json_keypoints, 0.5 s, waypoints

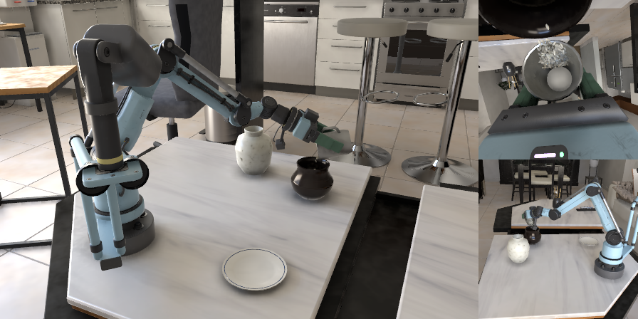R 594 0 169, 80 -42 -43, 46 89 0, 70. Camera 1 -884 578, 30 86 -41, 94 -34 -2
{"arm": {"points": [497.9, 50.0, 220.2, 573.1, -40.2, 168.7, 614.9, 39.9, 168.6]}}

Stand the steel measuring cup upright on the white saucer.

{"arm": {"points": [533.1, 31.4, 244.2, 589.3, -42.8, 158.4, 626.0, 28.8, 158.2]}}
